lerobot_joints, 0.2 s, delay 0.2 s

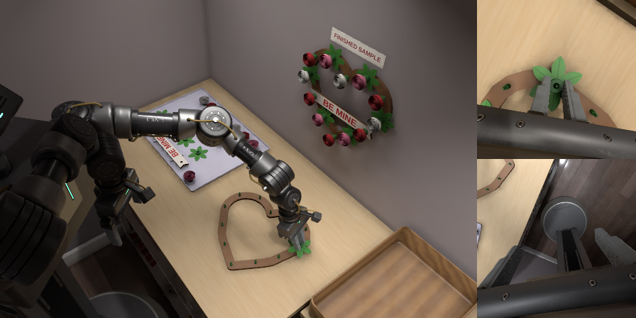R joints 135 0 -87 116 -69 41 -145, 316 21 418, 0 0 -100, 0 -100 0, 110. L joints 83 23 -117 53 -42 8 103, 718 282 37, 31 -14 -94, -42 -91 0, 19. Torso joints 775. Base. Camera 700 -454 1190, -16 67 -72, 98 22 -2
{"right_j1.pos": 134.9, "right_j2.pos": 0.1, "right_j3.pos": -86.5, "right_j4.pos": 116.2, "right_j5.pos": -68.9, "right_j6.pos": 40.8, "right_j7.pos": -144.6, "right_grip.pos": 100, "left_j1.pos": 83.3, "left_j2.pos": 23.3, "left_j3.pos": -117.0, "left_j4.pos": 53.0, "left_j5.pos": -42.4, "left_j6.pos": 8.2, "left_j7.pos": 102.8, "left_grip.pos": 17, "t1.pos": 774.6, "forward.pos": 0.0, "left.pos": 0.0, "turn_left.pos": 0.0}

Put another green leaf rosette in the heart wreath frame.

{"right_j1.pos": 134.9, "right_j2.pos": 0.1, "right_j3.pos": -86.5, "right_j4.pos": 116.2, "right_j5.pos": -68.9, "right_j6.pos": 40.8, "right_j7.pos": -144.5, "right_grip.pos": 100, "left_j1.pos": 82.1, "left_j2.pos": 22.7, "left_j3.pos": -117.0, "left_j4.pos": 51.5, "left_j5.pos": -41.7, "left_j6.pos": 8.4, "left_j7.pos": 102.2, "left_grip.pos": 29, "t1.pos": 774.6, "forward.pos": 0.0, "left.pos": 0.0, "turn_left.pos": 0.0}
